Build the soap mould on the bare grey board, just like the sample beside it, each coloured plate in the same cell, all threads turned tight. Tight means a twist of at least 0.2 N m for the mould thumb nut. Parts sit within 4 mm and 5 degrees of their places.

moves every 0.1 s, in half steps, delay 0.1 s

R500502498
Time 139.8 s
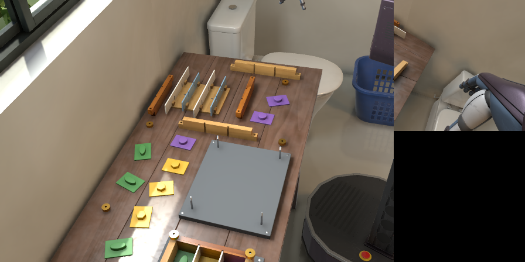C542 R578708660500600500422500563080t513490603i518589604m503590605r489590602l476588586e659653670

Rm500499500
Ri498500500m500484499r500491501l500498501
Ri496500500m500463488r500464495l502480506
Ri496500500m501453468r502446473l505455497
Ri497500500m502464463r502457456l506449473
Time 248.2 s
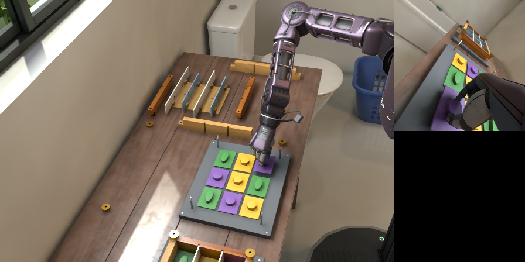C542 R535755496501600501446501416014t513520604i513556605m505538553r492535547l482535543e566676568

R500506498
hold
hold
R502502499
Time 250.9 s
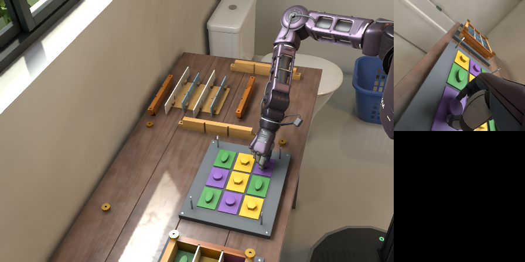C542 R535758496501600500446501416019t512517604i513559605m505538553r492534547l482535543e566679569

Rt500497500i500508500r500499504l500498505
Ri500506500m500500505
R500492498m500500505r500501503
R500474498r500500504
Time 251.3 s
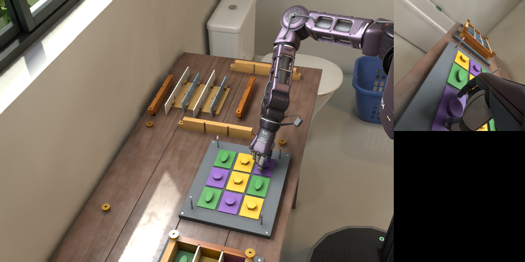C542 R535758496501600500446501416027t512513604i513568605m505537559r492533551l482533547e566679569

R502450499i499498500r500501503l501500501
R502430499i500497500r500500502l501500501
R502426499i500497500l501500501
R501438496l500500501
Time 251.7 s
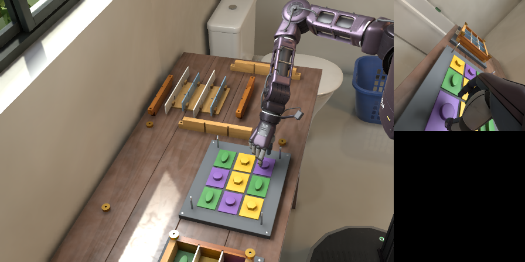C542 R535749497501600500446501416027t512513604i512568605m505537562r492534555l482533548e567672570

R501458496i500499500l500500501e510468509
Rl500500501
R502496499
hold
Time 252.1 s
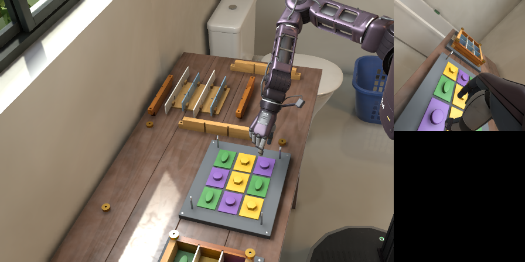C542 R535740496501600500446501416026t512513604i513566605m505537562r492534555l482532549e568666571

hold
hold
Rt500498501i501503501m500500504
Rt500491501i502511501m499503519
Rt500483500i504518500m499522537
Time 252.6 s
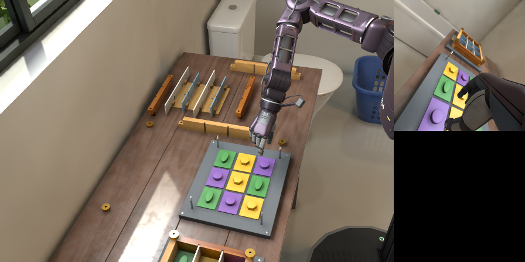C542 R535740497501600500446501416028t512511605i513568606m505537564r492534555l482532550e569666571

Rt500480498i505518498m500544537
Ri502512498m501547523
Ri503506499m501531506
Rm501515500
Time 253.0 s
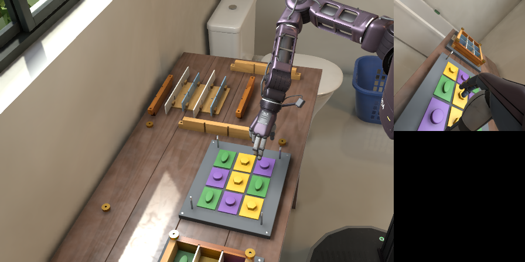C542 R535740497501600500446501416080t512492604i517588604m505580606r492534555l482532550e569666571

Ri502500500
hold
Rt500501501i501499501m500499500
R495490505500498500500t500517501i501488500m500488500
R488470516t500516501e516474512
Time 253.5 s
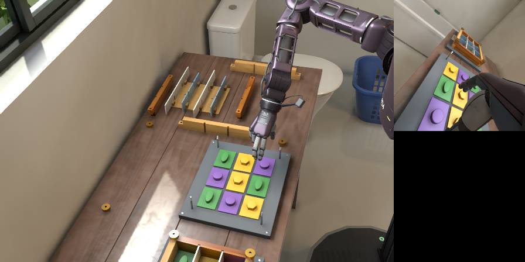C542 R535740497501600500446501416080t512490603i520587605m505589605r492534555l482532550e569666571

R470470538500494502500t501510501i500489500m500488500e527478525
R452490562500490502500t501504500i500489500m500488500e529508532
R437512579500488502500t501512499i500487500m500488500e529530534
R434522585500486500500t500501498i500489500m500488500
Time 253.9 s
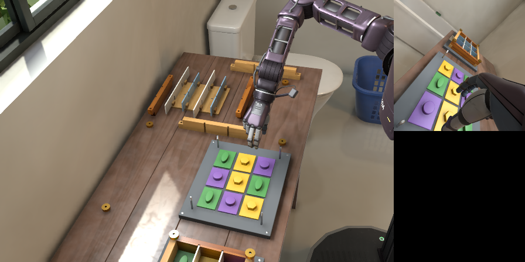C542 R530735504500600500449500414055t513505607i520572606m505574605r492534555l482532550e572664575

R433524587502486500500t500505499i500495500m500495500
R434522585502484500500i500497500m500495500
R436522583500486502500
R436522585500486502500t500504500m500498500
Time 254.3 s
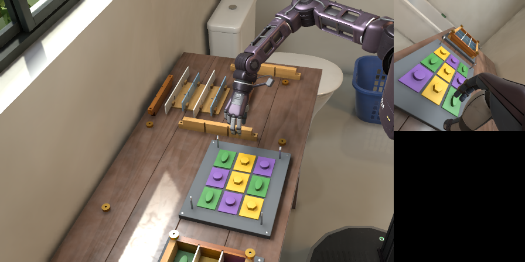C542 R516739522501600500457501410039t513511605i520562605m505563605r492534555l482532550e575674578

R434526585501486502500t500505500
R434530583501486502500t500505500
R449538564501490502500t500504499i499498499m500498499
R472546538t500502500i499500500m500500499
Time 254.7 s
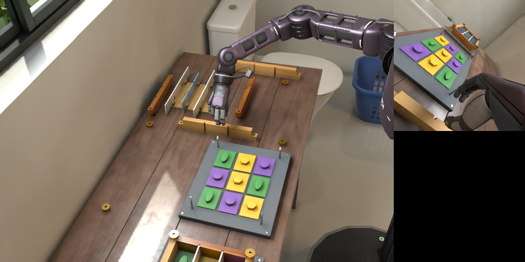C542 R503744538500600499467499406032t513516605i520561605m505561605r492534555l482532550e571683573

R488538516502498500500i500501500m500501500
R497522505
R500506500m500500501
hold
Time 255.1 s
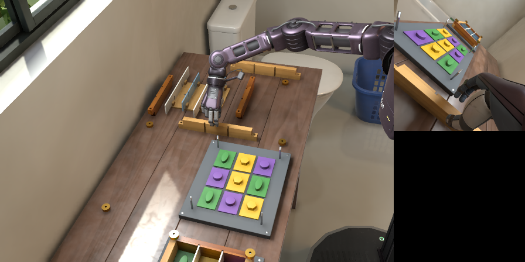C542 R500751544500600499469499405031t513518605i520561605m505561605r492534555l482532550e567689567

hold
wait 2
R500498498
hold
hold
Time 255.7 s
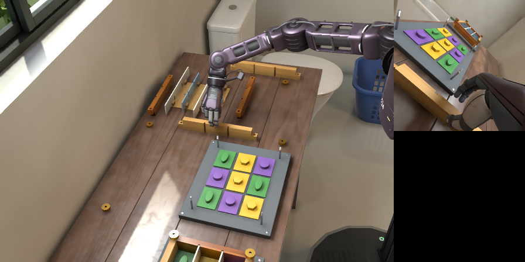C542 R499751544500600500469500405030t513518605i520561605m505561606r492534555l482532550e567688567

R500500498
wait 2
R500522500e496500493
R502542500
R502546500
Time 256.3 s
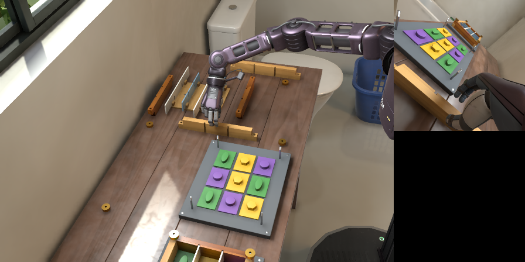C542 R499752544500600500469500405030t513518605i520561605m505561606r492534555l482532550e566689567

R502534499
R500518498
hold
hold
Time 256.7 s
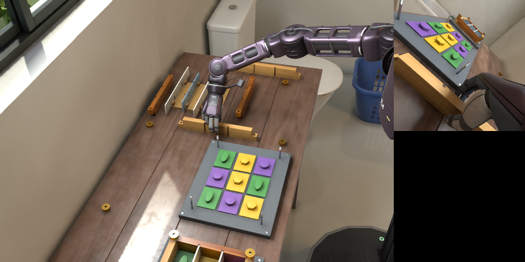C542 R499759544500600500469500405030t513518605i520561605m505561606r492534555l482532550e565693564

hold
Rt500511500i500488500m500489500
Rt500505499i500498500m500497499
Rt500504500i500497500m500496500
Rt500504500i500495500m500495500
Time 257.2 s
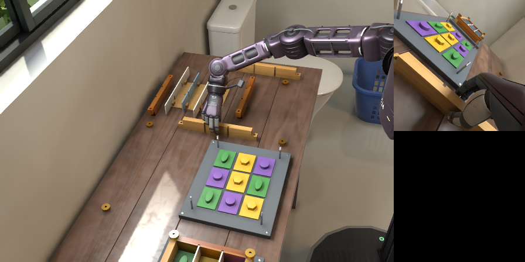C542 R499759544500600500469500405019t513524604i520556605m505555605r492534555l482532550e565693564

Rt500503500i500495500m500495500
Rt500504500i500494500m500495500
Rt500506498i499498499m500497498
Rt501513496i499495498m499494497r500500498l500501498
Rt502519493i498493497m499492496l501500498
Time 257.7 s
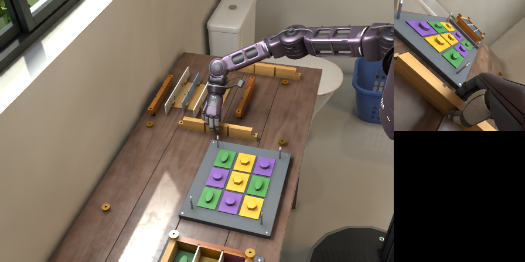C542 R499759544500600500469500405014t513525605i520552606m506552606r492534555l482533550e565693564

Rr500500497l501500498
Ri499491497m500490496l501500498
Rt501517494r500500498l500500498
Rr500500498l500500498
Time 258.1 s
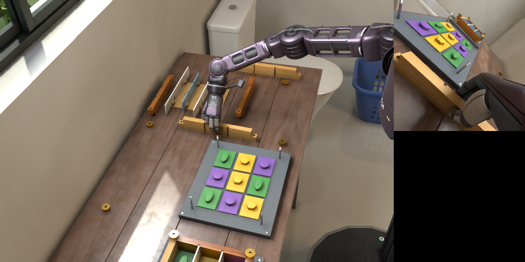C542 R499759544500600500469500405013t513527604i520552605m505552605r492534552l483533547e565693564

hold
Rr500500498l500500498
R502496499
R503476497502502500500r500500498l500501499
R505452489502506500500
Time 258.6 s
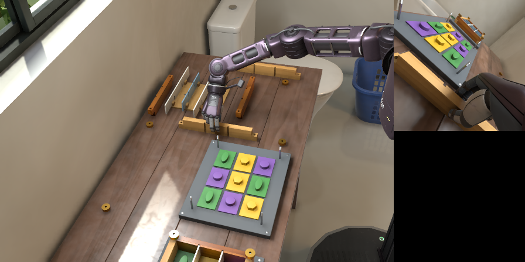C542 R499758544500600500469500405013t513527604i520552605m506552606r492534550l482533544e566693564

R518442467502520500500
R533444442500536500500r499501499l500501499
R543456426500546502500e535426552
R547468419498550501500
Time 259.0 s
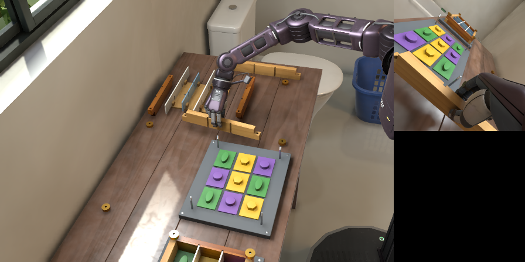C542 R504747535499600502449501414013t513527604i520552605m506552606r491535548l482534543e572680575

R547480419498548500500
R540486430496542499500r500501499
R535488441496534499500
R534490447499532498500e493464488
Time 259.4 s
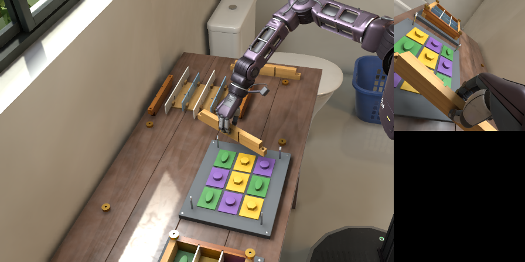C542 R511744523499600501429500430013t513527604i520552605m506552606r491535548l482535543e572668575

R534490445499532498500e501510502
R542486430500544500500e499538504
R548482413500556500500
R554476398500566502500
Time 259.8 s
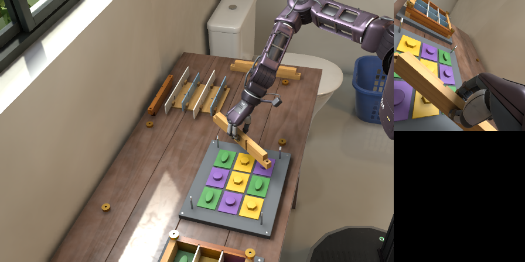C542 R520741508500600501411501455013t513527604i520552605m506552606r491536547l482535543e569670573

R554476396500566502500e440512419
R556476396500566502500e430486392
R555478400500564502500e429452361
R557484403500562500500e441408323
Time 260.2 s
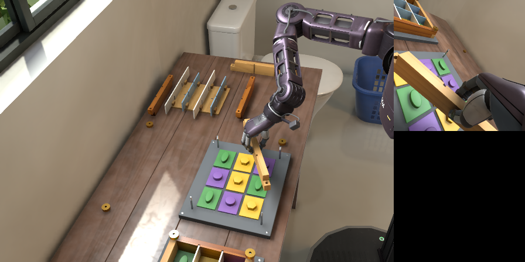C542 R529736490499600500400499493013t513527604i520552605m506552606r491536547l482535543e560672560

R550488415502556500500e467388315
R535504441502540500500e490418357
R521520466500526500500e499470413
R509524488e500492457
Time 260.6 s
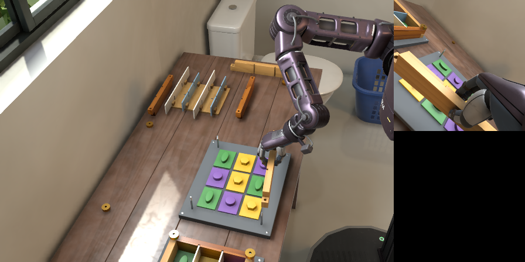C542 R537735475498600501403498525013t513527604i520552605m506552606r491536547l482535543e551656527

R505520497e502492476
R502512499500500500500e504486484
R500508498e505484487
hold
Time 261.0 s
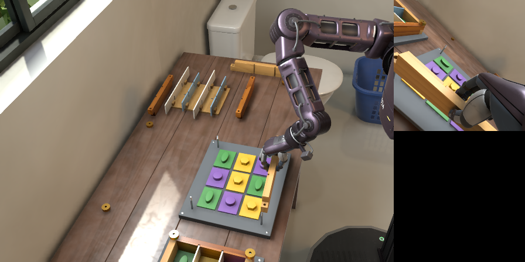C542 R538739474498600500404498528013t513527604i520552605m506552606r491536547l482535543e551656520

hold
R502500499
hold
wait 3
R502502500
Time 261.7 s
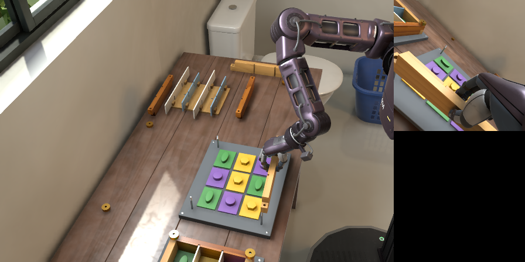C542 R538739474499600500404499528013t513527604i520552605m506552606r491536547l482535543e551655519

hold
hold
R502502499
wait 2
R501502496502504500500t502517494m499490495l500501500e505486489
R501500496504506501500e507480481
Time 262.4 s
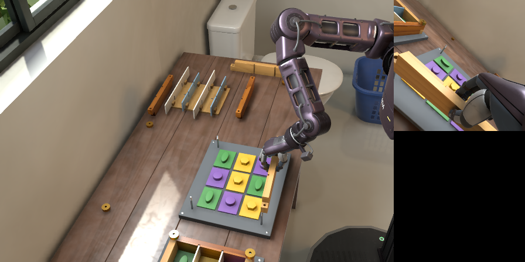C542 R538739474499600500404499528013t513527604i520552605m506552606r491536547l482535543e551655519

R501500496504506501500
hold
R500502498
Re498506508
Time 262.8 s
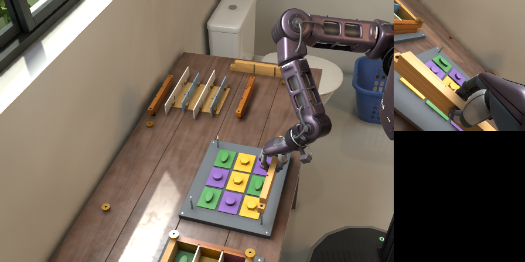C542 R538739474498600502405498532013t514526604i520552605m506552605r491536547l482535543e552653516

hold
hold
hold
hold
Re504486501
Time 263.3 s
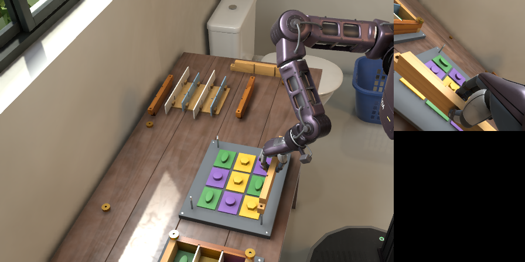C542 R538739474498600502405498532013t514526604i520552605m506552605r491536547l482535543e551655517

R500500500498498501500e506478501
R500500500496496501500
hold
Re504484501
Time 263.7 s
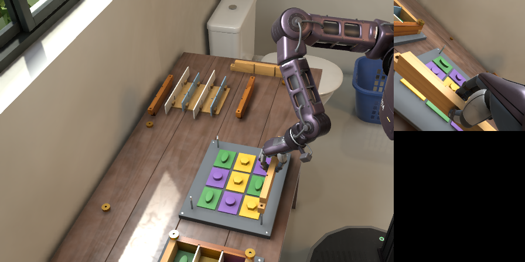C542 R538739474498600500405498530013t514526604i520552605m506552605r491536547l482535543e552653517

hold
Re505480495
hold
hold
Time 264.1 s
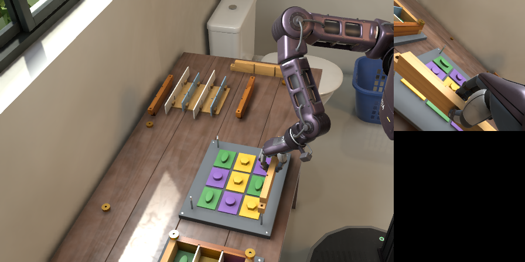C542 R538739474498600500405498530013t514526604i520552605m506552605r491536547l482535543e552652516

hold
R502508499
R502514499e496512509
R502516499e496514509
R502512500e496510507
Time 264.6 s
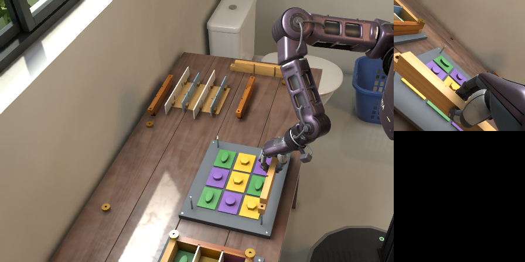C542 R538740474498600500405498530013t514526604i520552605m506552605r491536547l482535543e552653516

R500510498e500500502
R500510498
hold
R502504499
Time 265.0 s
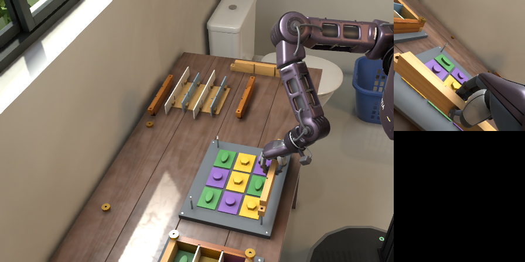C542 R538742474498600500405498530013t514526604i520552605m506552605r491536547l482535543e551656516

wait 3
R502502499
R504506499
R504518499e496514509
R504530499
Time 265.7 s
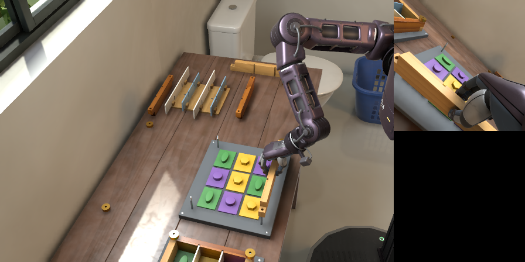C542 R538743474498600500405498530013t513526604i520552605m506552605r491536547l482535543e551658516

R502538499
R502538499e495532505
R505536497e494530507
R504532499
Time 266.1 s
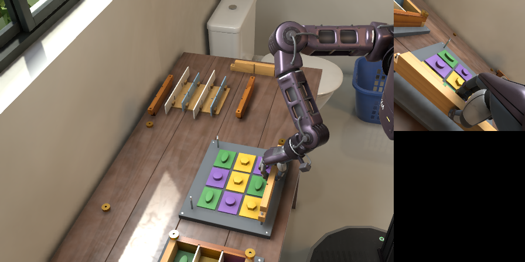C542 R538750474498600500405498530013t513527604i520552605m506552605r491536547l482535543e550666517

R504526499
R505520497
R503510497
hold
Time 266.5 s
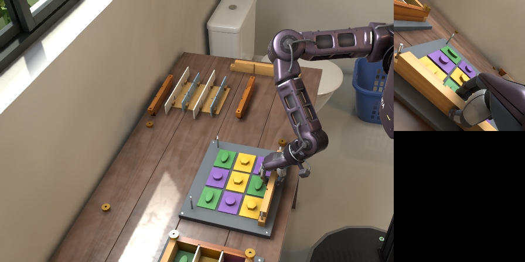C542 R538754474498600500405498530013t513527604i520552605m506552605r491536547l482535543e549669516

hold
R504504499t500509498i499496499m499495498
Rt501500500i500499500m500499500
Rt500498500i500502500m500502500
Rt500496500i500504500m500504500
Rt500492500i500508500m500508500r500500501l500500501
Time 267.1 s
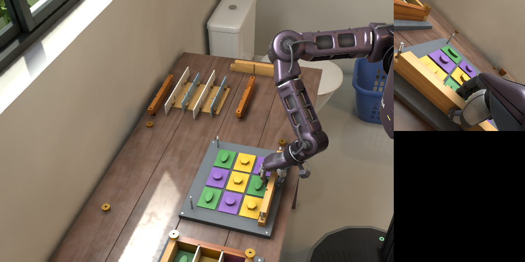C542 R538755474498600500405498530017t514525604i521555606m506554606r491536547l482535543e549669516

Rt499493500i500508499m500508499r500497503l500498504
Ri500504500m500505500r500499505l500499503
Rm500501500r500499503l501498504
R500486498r500500502l500500502
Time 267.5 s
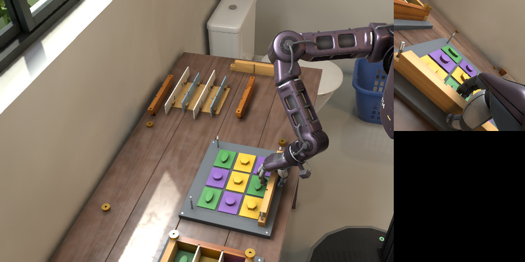C542 R538755474498600500405498530031t513518604i520562605m506562605r491534551l481534546e549669516

R500460498r500500502
R500438498l500500501e508430508
R500430500r500500502e515410499
R502444499r500500502l501500501e515422499
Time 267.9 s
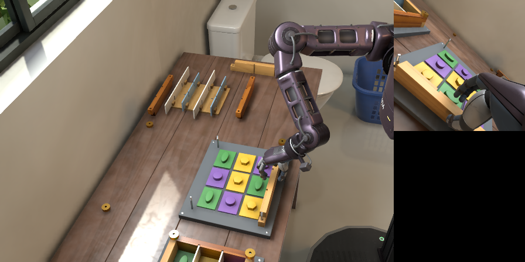C542 R538746474498600500405498530031t513518604i520561606m506561605r492534553l481534548e550664517

R502470499e508458502
R502494499500500498500l500500501e503484503
R500502500r500500501e501492504
Re501494502
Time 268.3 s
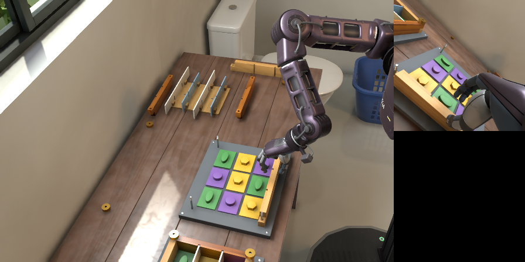C542 R538740474499600500405499530031t513518604i520561606m505561605r492534555l482534549e551655517

hold
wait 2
R500492498e503482503
R500476498e503466503
R502458499e503450505
